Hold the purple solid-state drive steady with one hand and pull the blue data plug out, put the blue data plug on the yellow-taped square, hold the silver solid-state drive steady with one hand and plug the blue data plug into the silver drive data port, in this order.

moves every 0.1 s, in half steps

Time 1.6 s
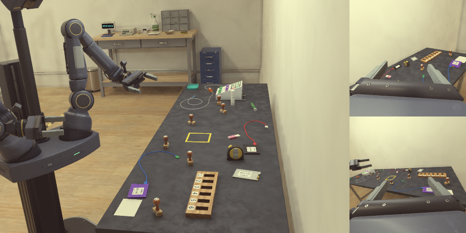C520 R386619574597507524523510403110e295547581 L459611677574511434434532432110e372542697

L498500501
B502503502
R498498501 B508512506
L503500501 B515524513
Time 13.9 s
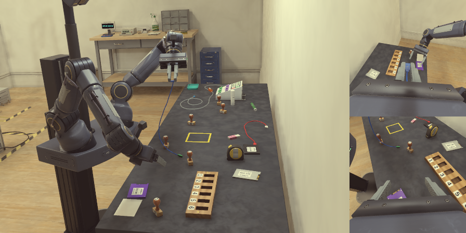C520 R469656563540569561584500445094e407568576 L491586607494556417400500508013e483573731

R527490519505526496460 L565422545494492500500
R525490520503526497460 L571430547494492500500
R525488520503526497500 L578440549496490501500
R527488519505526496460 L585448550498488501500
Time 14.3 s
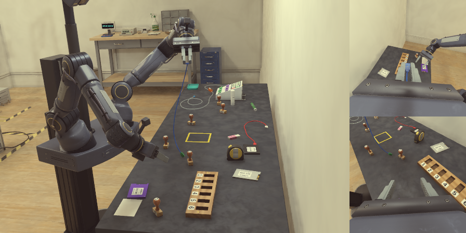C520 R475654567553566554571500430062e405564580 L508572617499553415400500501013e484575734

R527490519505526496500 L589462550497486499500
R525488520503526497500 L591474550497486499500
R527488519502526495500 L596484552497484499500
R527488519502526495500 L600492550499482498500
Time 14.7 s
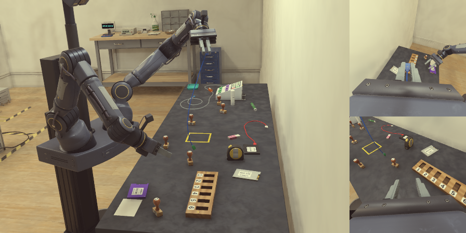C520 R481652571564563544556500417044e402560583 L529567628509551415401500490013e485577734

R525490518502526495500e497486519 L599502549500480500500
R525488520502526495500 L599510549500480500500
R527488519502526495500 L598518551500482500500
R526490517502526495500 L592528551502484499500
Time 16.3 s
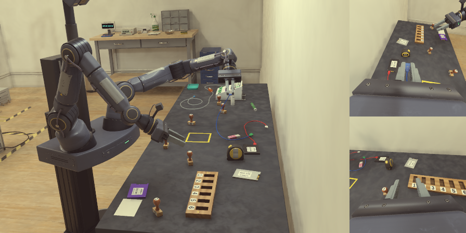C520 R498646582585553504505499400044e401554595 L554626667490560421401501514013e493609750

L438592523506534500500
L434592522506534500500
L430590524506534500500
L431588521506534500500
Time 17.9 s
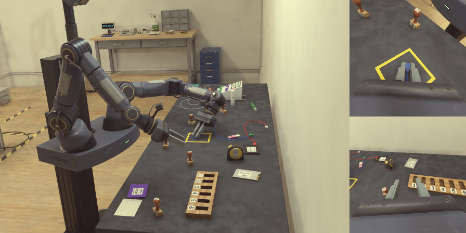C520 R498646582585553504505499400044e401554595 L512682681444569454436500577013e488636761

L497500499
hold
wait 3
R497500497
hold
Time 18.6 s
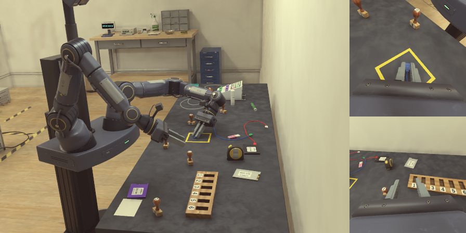C520 R498646582585553504505500400044e401554594 L512682681444569454436500577013e488636761

R497498499
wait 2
L505482507499496498500
L515462516499490498500
L523440525500484500500
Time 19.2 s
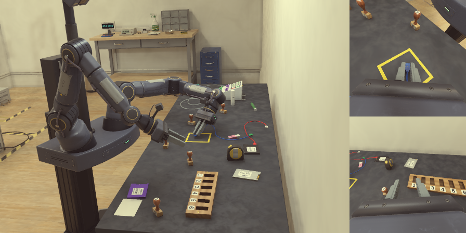C520 R498646582585553504505500400044e401554594 L514679682447570452433500575013e487634763

L528426532500480500500
L535414540502474499500
L541412542502472499500
L545414547500470500500
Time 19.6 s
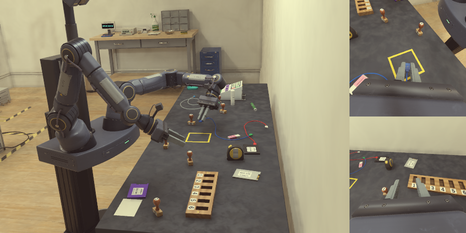C520 R498646582585553504505499400044e401554594 L522661690456570444421500561013e483623768

L546416550500468500500
L549420553502468499500
L552418555501466497500
L553422556502464499500
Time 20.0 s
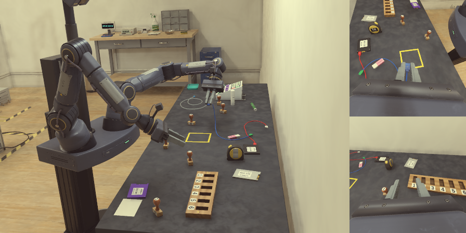C520 R498646582585553504505500400044e401554594 L533644702472571435408500540013e478613771

L554424558500462500500
L554428558500464500500
L554428558502464499500
L549432553502466499500
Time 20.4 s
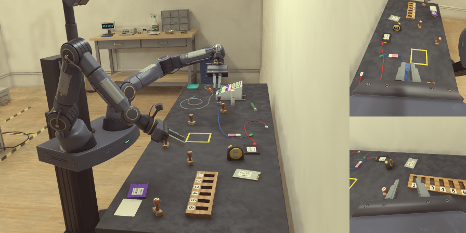C520 R498646582585553504505499400044e401554594 L546628715490571430401500513013e477605770

L542440546502470499500
L537448539502474499500
L530458531502480499500
L523468525502484499500
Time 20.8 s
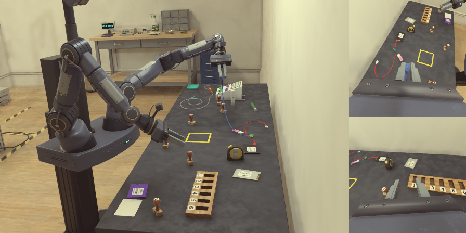C520 R498646582585553504505499400044e401554594 L555617724504572430400500494013e478599767

L514478518501488497500
L506486509
L499494503500498500500
hold
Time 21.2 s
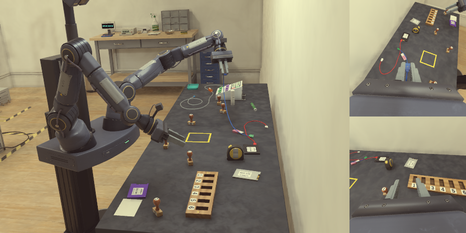C520 R498646582585553504505499400044e401554594 L557614726508572431401500488013e478598766

L497498499
hold
hold
hold
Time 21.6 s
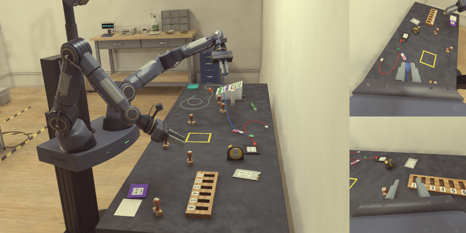C520 R498646582585553504505499400044e401554594 L557614726508572431401500488013e478598765

hold
L495498498
L494496496
hold
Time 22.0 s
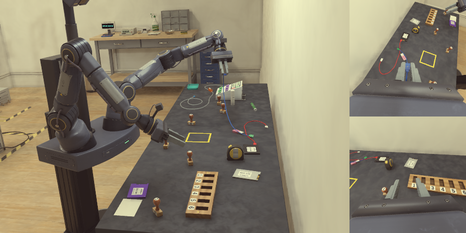C520 R498646582585553504505499400044e401554594 L557614726508572431401500488013e478597766

hold
hold
L508488482496494500500
L519478462490488497500
L531466444485484495500
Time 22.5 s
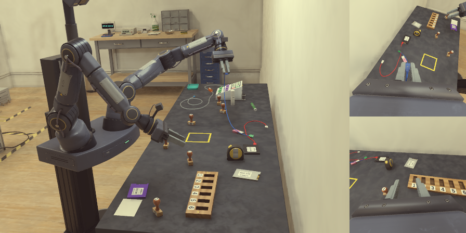C520 R498646582585553504505499400044e401554594 L558612723510570430401500485013e478597765

L541456432481478495500
L548450420478474494500e516510487
L551446413475472493500e516512487
L553446412477470490500
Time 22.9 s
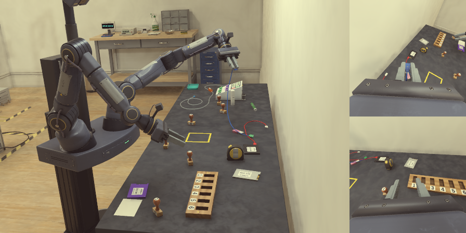C520 R498646582585553504505499400044e401554594 L569602706527557423406500467013e482598762

L553442412476470488500
L547434419478474487500
L543422425480476487500
L528408446482480488500
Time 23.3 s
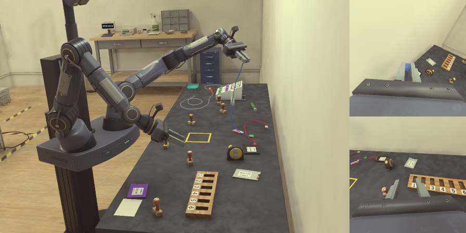C520 R498646582585553504505499400044e401554594 L580588688546542422414500449013e485596756

L516398465485486489500
L505398485488494492500
L497410497491498495500
L492420501493500494500
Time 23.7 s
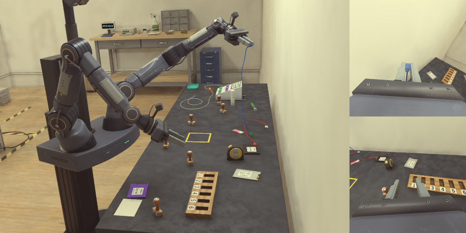C520 R498646582585553504505499400044e401554594 L582568683553531421417499444013e486589749

L491436504
L482464520499502498500
L474488536500506500500
L468500545503506501500
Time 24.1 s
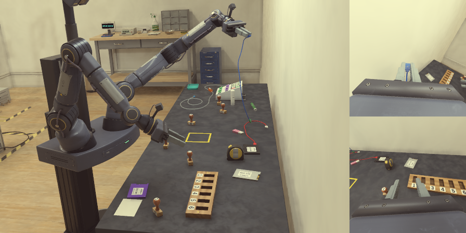C520 R498646582585553504505500400044e401554594 L579560688552530420416500446013e485586748

L468502545503506501500
L468502543503506501500
L470502542503506501500
L468502543503506501500e491510521
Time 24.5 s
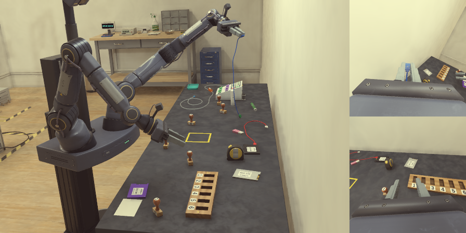C520 R498646582585553504505500400044e401554594 L574560698548532418414500449013e481587754

L469502541501506502500
L481502527501504502500
hold
hold
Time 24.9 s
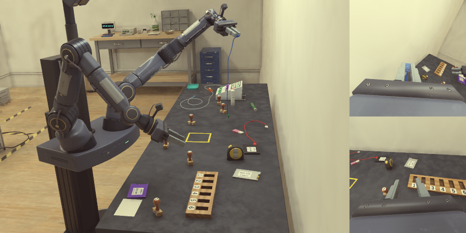C520 R498646582585553504505500400044e401554594 L570561704546532417412500452013e480588757

hold
hold
hold
hold
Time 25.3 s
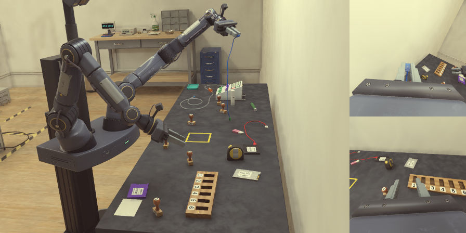C520 R498646582585553504505499400044e401554594 L570561704545533417412500452013e480588757

hold
hold
hold
hold
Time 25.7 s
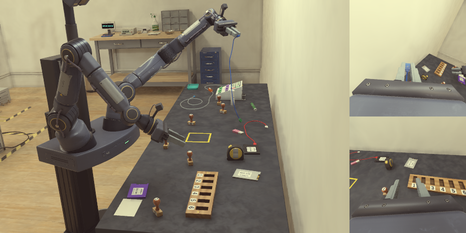C520 R498646582585553504505500400044e401554594 L570561703546533417412500452013e480588757

hold
hold
hold
hold
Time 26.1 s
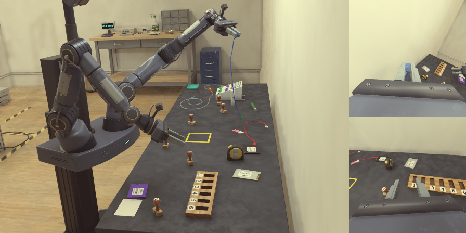C520 R498646582585553504505499400044e401554594 L570561703546533417412500452013e480588757

hold
hold
hold
hold
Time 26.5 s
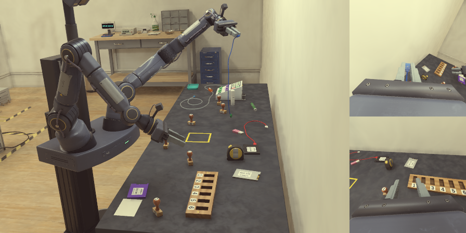C520 R498646582585553504505499400044e401554594 L570561703546533417412500452013e480588757

hold
hold
hold
hold
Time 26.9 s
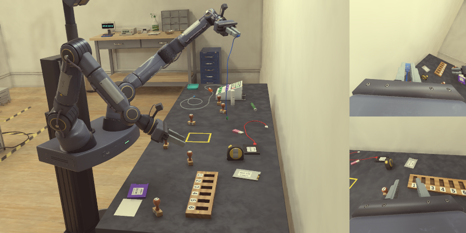C520 R498646582585553504505499400044e401554594 L570561703546533417412500452013e480588757

hold
hold
hold
hold
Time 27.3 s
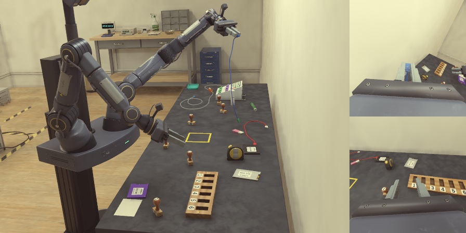C520 R498646582585553504505499400044e401554594 L570561703546533417412500452013e480588757

hold
hold
hold
hold
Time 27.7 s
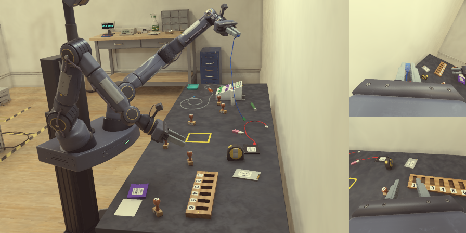C520 R498646582585553504505499400044e401554594 L570561703546533417412500452013e480588757

hold
hold
hold
hold
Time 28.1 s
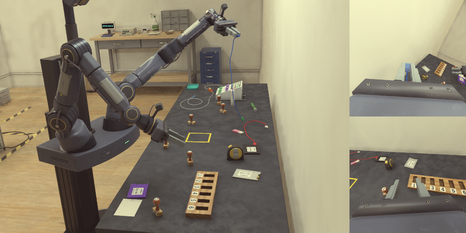C520 R498646582585553504505499400044e401554594 L570561703546533417412500452013e480588757

hold
hold
hold
hold
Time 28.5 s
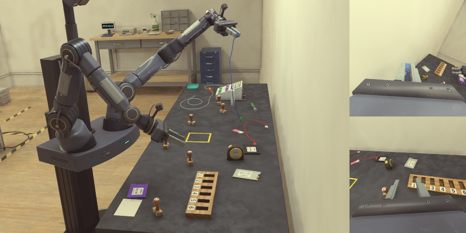C520 R498646582585553504505500400044e401554594 L570561703546533417412500452013e480588757

hold
hold
hold
hold
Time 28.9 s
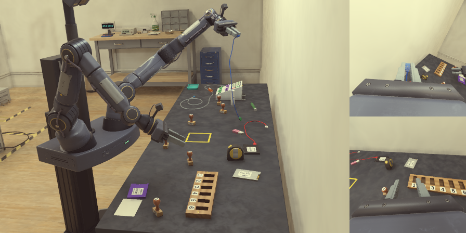C520 R498646582585553504505499400044e401554594 L570561703546533417412500452013e480588757

hold
hold
hold
hold
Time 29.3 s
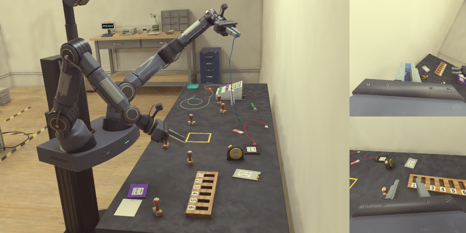C520 R498646582585553504505500400044e401554594 L570561703546533417412500452013e480588757

hold
hold
hold
hold
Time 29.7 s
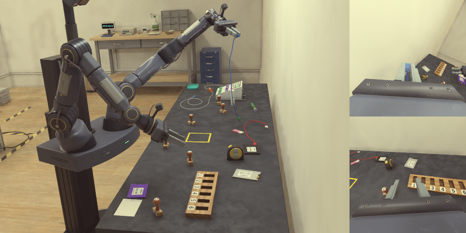C520 R498646582585553504505499400044e401554594 L570561703546533417412500452013e480588757

hold
hold
hold
hold
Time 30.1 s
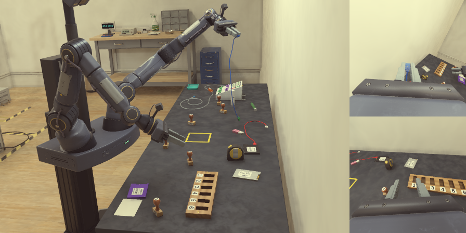C520 R498646582585553504505500400044e401554594 L570561703546533417412500452013e480588757

hold
hold
hold
hold
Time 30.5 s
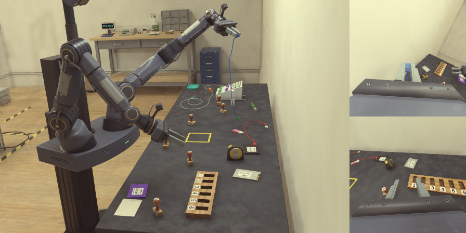C520 R498646582585553504505499400044e401554594 L570561703546533417412500452013e480588757

hold
hold
hold
hold
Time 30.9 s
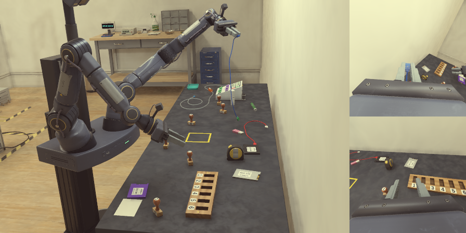C520 R498646582585553504505499400044e401554594 L570561703546533417412500452013e480588757

hold
hold
hold
hold
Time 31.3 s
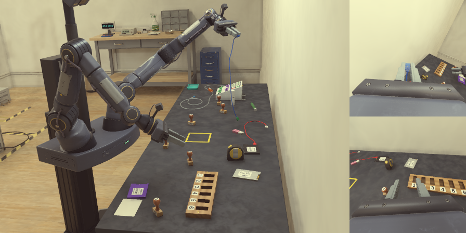C520 R498646582585553504505500400044e401554594 L570561703546533417412500452013e480588757

L496508500
L494520502500502500500
L495534509
L497542514500502500500
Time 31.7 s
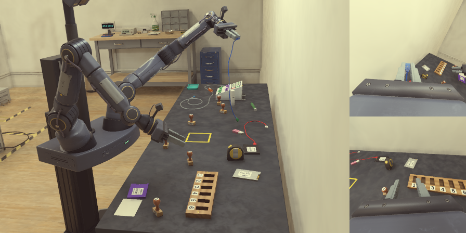C520 R498646582585553504505500400044e401554594 L570566704545533417412500452013e479591760

L499546524502500499500
L501546534502496499500
L503540546502492499500
L506530552503490501500
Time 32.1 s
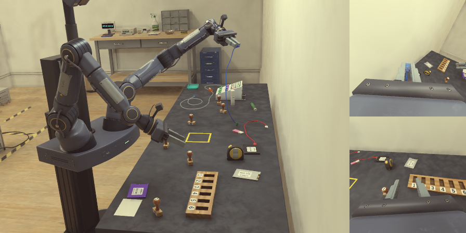C520 R498646582585553504505500400044e401554594 L571576712547533418413500450013e476597767

L509524555503488501500
L510520558503486501500
L511520560503484501500
L510518556503486501500
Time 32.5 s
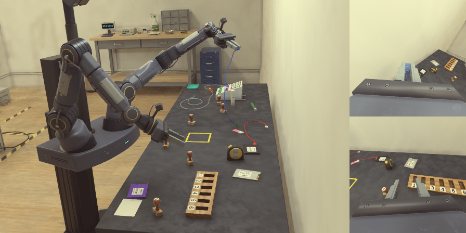C520 R498646582585553504505500400044e401554594 L574581724555535424419501441013e473599771

L509516548501488502500
L507516545501488502500
L507512538503490501500
L504508531503492501500
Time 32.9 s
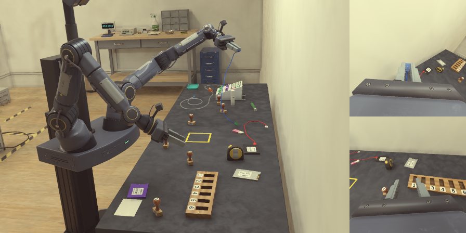C520 R498646582585553504505499400044e401554594 L576585734561537430424500435013e471600773

L503506523500494500500
L500504517500494500500
L499500509
hold
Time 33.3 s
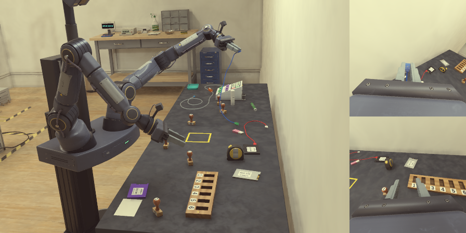C520 R498646582585553504505499400044e401554594 L577586738563537432427500432013e471600773

hold
hold
hold
hold
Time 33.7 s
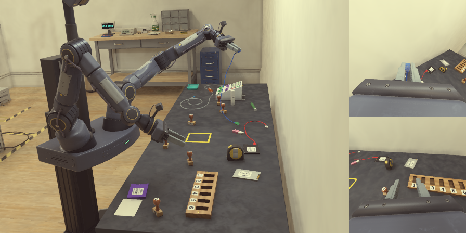C520 R498646582585553504505499400044e401554594 L577586738563537432427500432013e471600773

hold
hold
hold
hold
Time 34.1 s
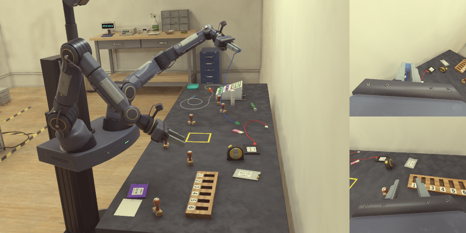C520 R498646582585553504505499400044e401554594 L577586738563537432427500432013e471600773

hold
hold
hold
hold
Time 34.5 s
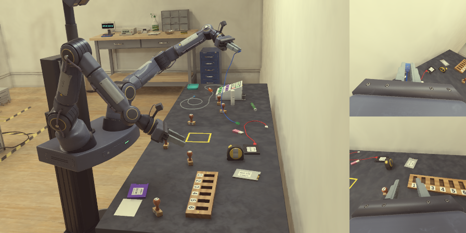C520 R498646582585553504505499400044e401554594 L577586738563537432427500432013e471600773

hold
hold
hold
hold
